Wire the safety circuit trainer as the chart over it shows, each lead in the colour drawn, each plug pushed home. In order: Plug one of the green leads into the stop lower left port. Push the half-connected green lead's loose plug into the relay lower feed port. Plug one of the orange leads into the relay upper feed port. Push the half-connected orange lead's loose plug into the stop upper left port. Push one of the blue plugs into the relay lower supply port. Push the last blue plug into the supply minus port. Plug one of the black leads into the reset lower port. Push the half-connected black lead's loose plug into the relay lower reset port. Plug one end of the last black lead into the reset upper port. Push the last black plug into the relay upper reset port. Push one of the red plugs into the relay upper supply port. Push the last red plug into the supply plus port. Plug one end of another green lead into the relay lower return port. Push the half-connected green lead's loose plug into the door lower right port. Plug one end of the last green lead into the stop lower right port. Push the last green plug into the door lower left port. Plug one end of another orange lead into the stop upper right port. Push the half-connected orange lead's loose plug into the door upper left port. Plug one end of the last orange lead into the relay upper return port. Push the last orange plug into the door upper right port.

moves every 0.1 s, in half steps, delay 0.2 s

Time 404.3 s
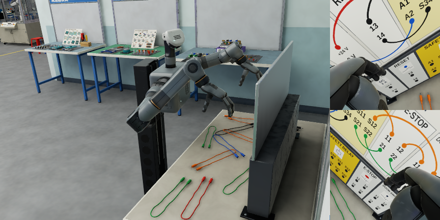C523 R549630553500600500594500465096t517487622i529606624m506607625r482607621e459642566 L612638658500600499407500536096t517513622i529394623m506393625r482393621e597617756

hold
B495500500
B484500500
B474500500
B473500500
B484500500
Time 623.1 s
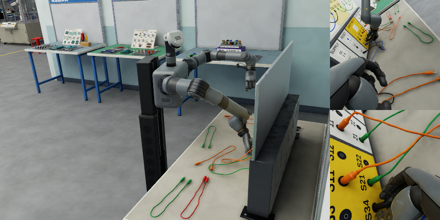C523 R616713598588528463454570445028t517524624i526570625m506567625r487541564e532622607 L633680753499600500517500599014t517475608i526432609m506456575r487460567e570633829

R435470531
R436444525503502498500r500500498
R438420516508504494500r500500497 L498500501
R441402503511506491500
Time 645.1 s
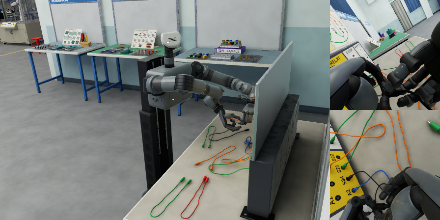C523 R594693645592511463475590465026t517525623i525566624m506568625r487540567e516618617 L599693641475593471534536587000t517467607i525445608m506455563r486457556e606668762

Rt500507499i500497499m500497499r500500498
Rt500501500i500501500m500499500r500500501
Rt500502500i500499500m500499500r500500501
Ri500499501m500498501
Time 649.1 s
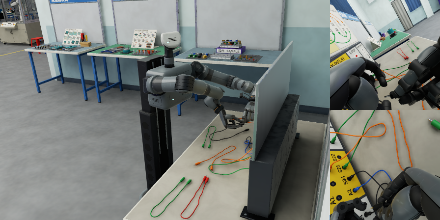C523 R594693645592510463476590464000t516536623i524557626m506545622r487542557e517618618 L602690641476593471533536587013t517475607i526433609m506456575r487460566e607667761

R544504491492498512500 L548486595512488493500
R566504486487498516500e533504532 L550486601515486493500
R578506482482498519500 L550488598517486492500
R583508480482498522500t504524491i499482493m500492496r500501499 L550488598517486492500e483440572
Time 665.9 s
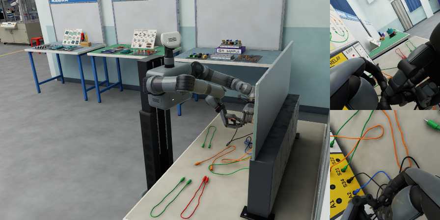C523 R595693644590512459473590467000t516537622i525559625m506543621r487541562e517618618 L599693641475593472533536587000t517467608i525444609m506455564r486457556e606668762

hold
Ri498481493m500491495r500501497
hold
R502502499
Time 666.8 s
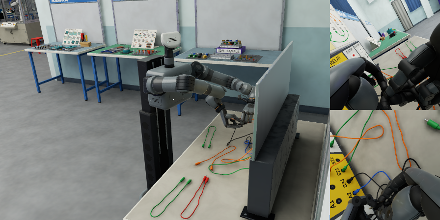C523 R595693644590512459473590467000t516537622i525559625m506543621r487542557e518619618 L599693641475593472533536587000t517467608i525444609m506455564r486457556e606668762

Lt500499499i500502499
Lt500501500i500499500
Lt500501500i500498500
Lt501502500i500498500
Lt501502500i500497500
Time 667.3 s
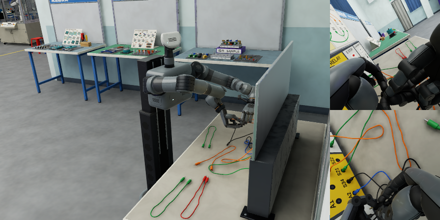C523 R595693644590512459473590467000t516537622i525559625m506543621r486543557e518619618 L599693641475593472533536587002t517468608i525444609m506455564r486457556e606668762

Lt501507501i501492500m500501503r500501502
Lt501509501i501491500m500501507r500501505
Lt501510501m500502507r500501505
Lt500507500m500500506r500501505
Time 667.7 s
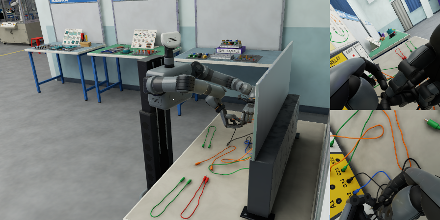C523 R595693644590512459473591467000t516537622i525559625m506542621r486543557e518619618 L599693641475593472533536587007t517471608i525439609m506455564r486457557e606668762

Lt500504499m500500505r500501505
L503498500t500501498r500501504
L507494499t501499498r500501503
L517482499502500499500t501498499r500501502
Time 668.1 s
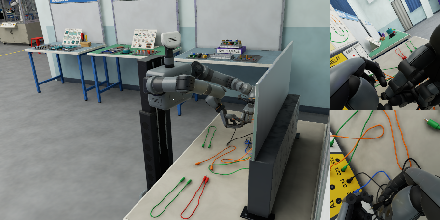C523 R595693644590512459473590467000t516537622i525559625m506542621r486543557e518619618 L599693641475593472533536587019t517481608i526433609m506457573r487459563e606668761

L528474506503498498500t500496500
R500500497 L539474530506496495500t500495500
R501498489497500502500 L546478558511492491500
R505496465493498508500 L549480581515490490500t500498501
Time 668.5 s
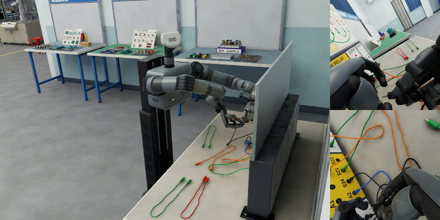C523 R595693644590512459473591467000t516537622i525559625m506542621r486543557e518619618 L603689641476593473533534588017t518479607i526433609m506457574r487460567e607666761

R509494437489496512500e477478487 L549482594517490489500
R513494410484496515500 L548484595517490489500e493448572
R515494394482494519500 L548484595518488488500
R518496391481494521500 L549484594518488488500
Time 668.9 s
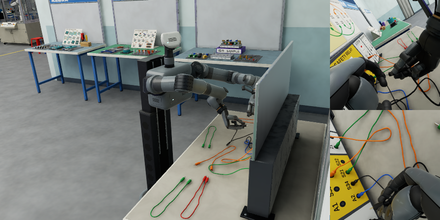C523 R596693639590514459470588464000t516537622i525559625m506542621r486543556e515616617 L612686654483596479530525592014t518475607i526433609m506457574r487460567e608659773

R519500395482494519500 L549484594518490488500
R527510412485494517500 L548484592517492489500
R532520428489496512500 L542486582515492490500
R530524451492498509500 L528492554511494494500
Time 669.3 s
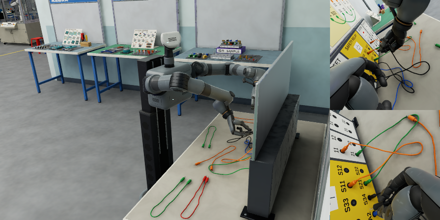C523 R600692614589523461459577451000t516537622i525559625m506542621r486543556e509614613 L624682678495600492522509597014t518475608i526433609m506457574r487460567e604648787

R523518471 L515496529508496497500
R511510488498500501500 L507498512
hold
R498500501
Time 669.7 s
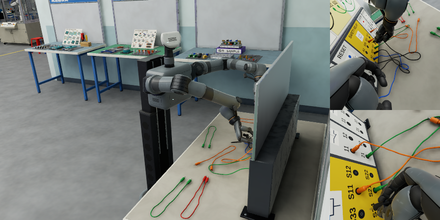C523 R606697603588527461455570445000t516538622i525559625m506542621r486543556e511618614 L631680690500600499518500598014t518475608i526433609m506457574r487460567e601640794

hold
hold
R515498496502500506500
R529496492507502512500
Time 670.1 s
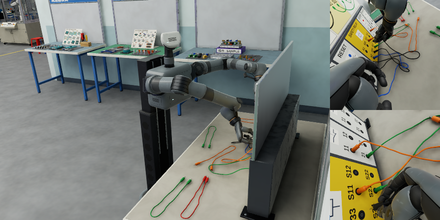C523 R606697602588526461455570445000t516538622i525559625m506542621r486543556e512618614 L631680691500600500518500598014t518475608i526433609m506457574r487460567e601640794

R535496490507502512500
R531498488505502509500
R526500487
R520500487
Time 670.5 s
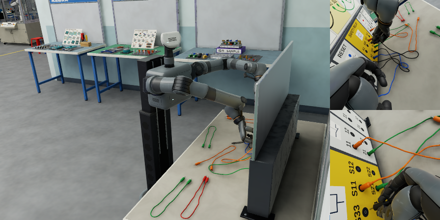C523 R610697601586532461450569448000t516538622i525559625m506542621r486543556e514620615 L631680691500600500518500598014t518475608i526433609m506457574r487460567e601640794

R518500488
R523498484
R524500486
R526500484
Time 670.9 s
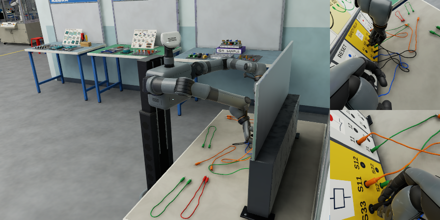C523 R615697599585536461448569449000t516538622i525559625m506542621r486543556e517622617 L631680691500600500518500598014t518475608i526433609m506457574r487460567e601640794

R522502485 L505504496
hold
R518500488 L506504498
hold
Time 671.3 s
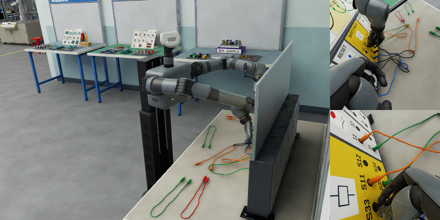C523 R617697598585536461448568449000t516538622i525559625m506542621r486543556e518624618 L630680691501600500518500598014t518475608i526433609m506457574r487460567e601640794

R516500488t504527488i498481493m500491495
R514500489t503517493i499487495m500500499r500499502
R511500491t501497500i500502498m500514502r500499505
R505500493t500483502i501512499m500526504r500497507
R496502495t500480502i501511499m500528503r500498508 L503502495
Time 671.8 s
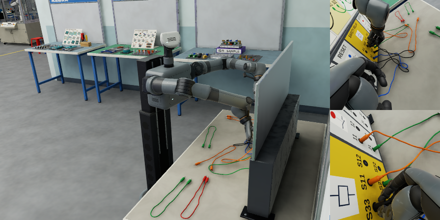C523 R617697598585536461448569449000t516539622i525560626m506544621r487542558e518624618 L631680691501600500518500598014t518475608i526433609m506457574r487460567e601640794

R484500505t500483501i501511500m500520501r500499507
R474496513t500492500i500505500m500508500r500501506
R462496523t500499500i500501500r500501504
R448494528r500501500e476470489
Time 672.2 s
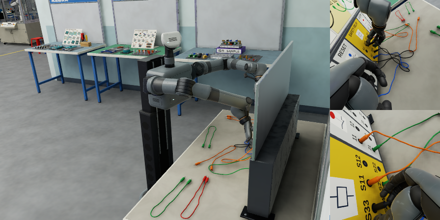C523 R617697598585536461448569449034t517521624i526572624m506571624r487540566e517622617 L632680691500600500518500598014t518475608i526433609m506457574r487460567e601640794

R437480530r500500498e466458486
R429464526502502499500e455452482
R415458509503510495500
R402462489504514492500
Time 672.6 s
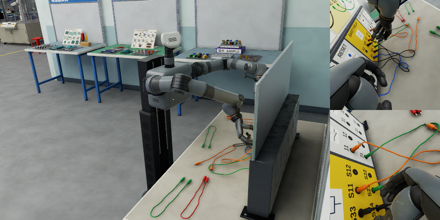C523 R604694604585535461449569449037t517520624i526573624m506574625r487541568e511616614 L631680691500600500518500598014t518475608i526433609m506457574r487460567e601641794

R395468474504518489500
R391472466504520489500
R393474465505520491500
R391474466507520489500e400478487
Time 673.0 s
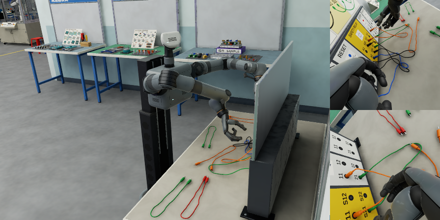C523 R583686602583531454448574456037t517520624i526573624m506574625r487540567e496608608 L631680691500600500518500598014t518475608i526433609m506457574r487460567e601640794

R391472466506520488500
R395474468504520489500
R414480472504518492500
R438486480502512493500
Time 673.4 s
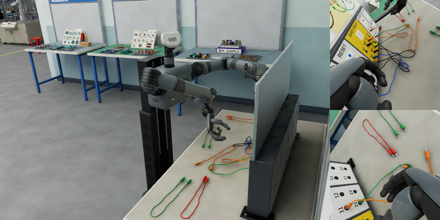C523 R563681596579527445449579465037t517520624i526573624m506574625r487540567e474604605 L631680691500600500518500598014t518475608i526433609m506457574r487460567e601640794

R468492489500508497500
hold
hold
R502500499500500500500
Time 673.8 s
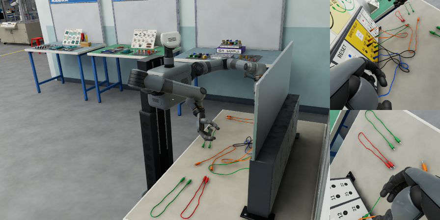C523 R549678591575524438450582472037t517520624i526573624m506574625r487540567e459604605 L631680690500600500518500598014t518475608i526433609m506457574r487460567e601640794

hold
hold
B500500496
B500500489
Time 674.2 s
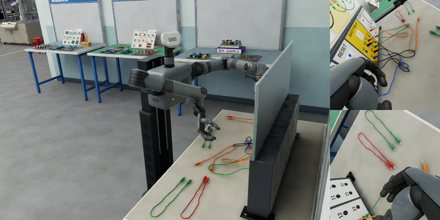C523 R549678591575524438450582472037t517520624i526573624m506574625r487540567e459604605 L631680691500600500518500598014t518475608i526433609m506457574r487460567e601640794

B500500479
R497500500 L499500498 B500500470
R496500498 B500500461
R496500498 B500500454
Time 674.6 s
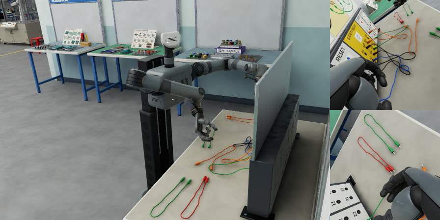C523 R544678589572524435449582474037t517520624i526573624m506574625r487540567e456604606 L630680685500600500522500598014t518475608i526433609m506457574r487460567e603640791

L499500498 B500500448
L499500498 B500500442
B500500437
R497500500 B500500431
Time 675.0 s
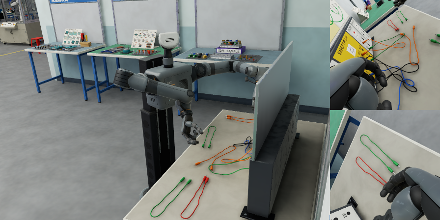C523 R524678583562524426445582481037t517520624i526573624m506574625r487540567e440604612 L622680665500600500535500594014t518475608i526433609m506457574r487460567e610641775

B500500426
L497498500 B500500421
B500500418
L499500498 B500500416
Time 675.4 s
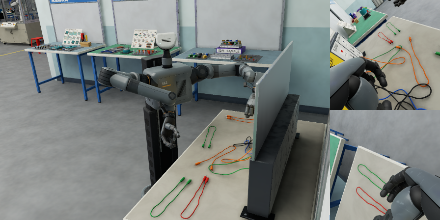C523 R493678578546524414443582493037t517520624i526573624m506574625r487540567e418604624 L607680639500600500554500584014t518475608i526433609m506457574r487460567e618641750

B500500415
B500500414
B500500415
B500500416
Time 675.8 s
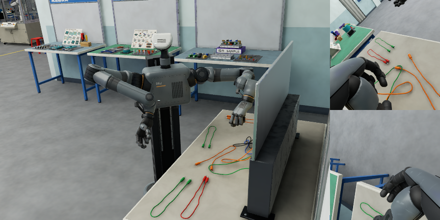C523 R457678582523524406443582507037t517520624i526573624m506574625r487540567e395604644 L582680612500600500573500568014t518475608i526433609m506457574r487460567e620641718

B500500419
B500500422
B500500426
B500500431
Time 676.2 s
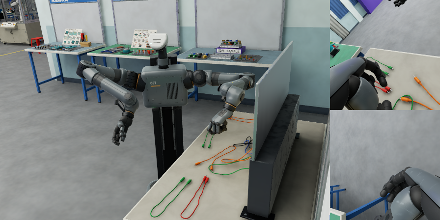C523 R426678592502524403446582519037t517520624i526573624m506574625r487540567e377604669 L555680595500600500586500551014t518475608i526433609m506457574r487460567e613641686

L501500502 B500500436
B500500443
B500500449
L503498500 B500500456
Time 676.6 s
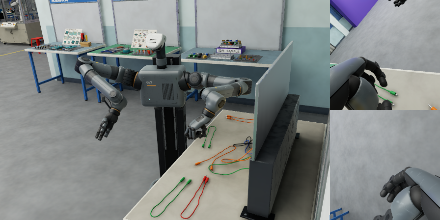C523 R397678610480524405452582531037t517520624i526573624m506574625r487540567e368604694 L523680583500600500595500530014t518475608i526433609m506457574r487460567e602641660

R502498499 B500500464
L503500500 B500500472
R502500499 B500500481
B500500489
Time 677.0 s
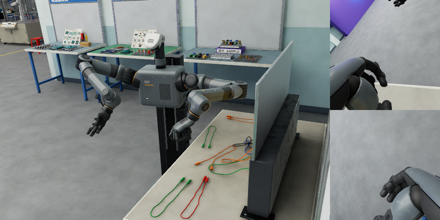C523 R383678622468524408456582537037t517520624i526573624m506574625r487540567e365604710 L505680580500600500598500518014t518475608i526433609m506457574r487460567e592641646

R503500498 L503500500 B502500497
B510500500
R502500499 B522500501
B535500500
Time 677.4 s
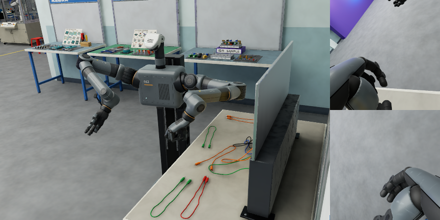C523 R381678624466524409457582538037t517520624i526573624m506574625r487540567e364604714 L501680579500600500599500515014t518475608i526433609m506457574r487460567e589641642

B546500499
B555500499
B561500499
B564500499
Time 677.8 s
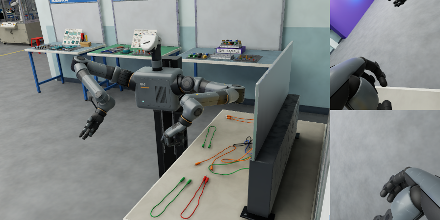C523 R376677612466524409457582538037t517520624i526573624m506574625r487540567e359604701 L497680567500600499599500515014t518475608i526433609m506457574r487460567e584640629

B563500499
B560500499
B554500500
B546500500
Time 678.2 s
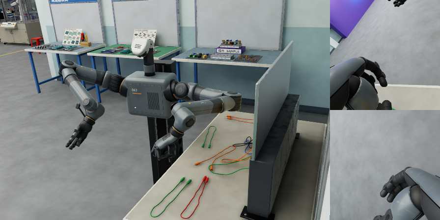C523 R364678584466524409457582538037t517520624i526573624m506574625r487540567e349604677 L485680539500600500599500515014t518475608i526433609m506457574r487460567e574640604

B535500500
B522500500
B509500501
B502500509
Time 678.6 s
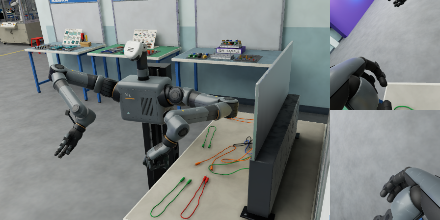C523 R357678567466525409457582539037t517520624i526573624m506574625r487540567e341604659 L477681522501600500599499515014t518475608i526433609m506457574r487460567e566641586

B499500523
R503498500 L504498502 B499500541
B500500556
R503500495 L505502496 B500500566
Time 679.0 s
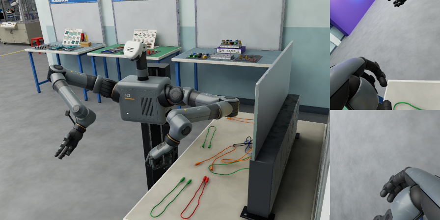C523 R359678564468524408456582537037t517520624i526573624m506574625r487540567e341604653 L481680522501600500598500517014t518475608i526433609m506457574r487460567e567641586

R503500498 B500500571
L502498503 B500500572
B500500568
B500500560
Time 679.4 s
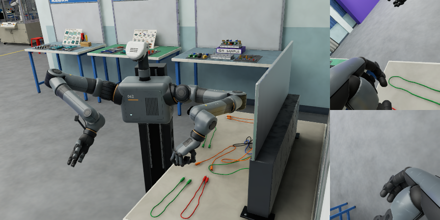C523 R380678546485524404450582529037t517520624i526573624m506574625r487540567e346604631 L508680527500600500594500535014t518475608i526433609m506457574r487460567e581640606

B500500549
B500500535
L497500500 B500500517
R496500501 L494500499
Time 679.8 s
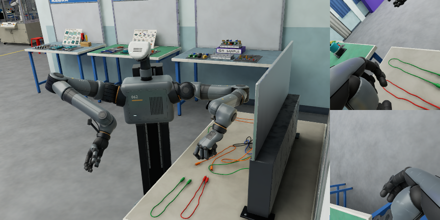C523 R406678532504524403445582518037t517520624i526573624m506574625r487540567e355604610 L535680538500600500585500553014t518475608i526433609m506457574r487460567e590640629

R494500502
hold
hold
hold
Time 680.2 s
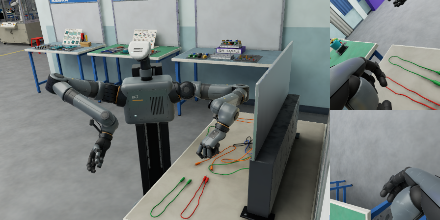C523 R407678531506524403445582517037t517520624i526573624m506574625r487540567e356604607 L536680539500600500584500554014t518475608i526433609m506457574r487460567e591640632

hold
hold
L497504500
L492524496500504500500
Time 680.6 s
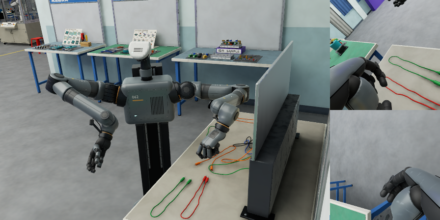C523 R408678532505524403445582517037t517520624i526573624m506574625r487540567e356604607 L536680539500600500584500554014t518475608i526433609m506457574r487460567e591640632

R500500500 L485550491500508500500
L480582488500510500500
L478606485500512500500
L478618489500512500500
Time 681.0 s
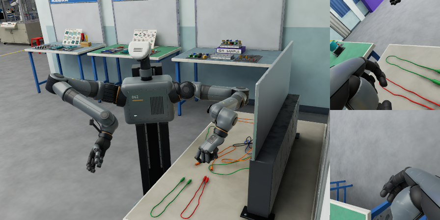C523 R407678532505524403445582517037t517520624i526573624m506574625r487540567e356604607 L534687538500600500586500551014t518475608i526433609m506457574r487460567e590644630

L483616491500508500500
L488594494498506501500
L492570496
L496536498
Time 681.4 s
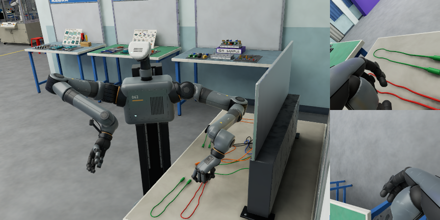C523 R407678531505524403445582517037t517520624i526573624m506574625r487540567e356604607 L530712535500600501590500544014t518475608i526433609m506457574r487460567e587657626

R498500501 L498512501499500498500
hold
hold
hold
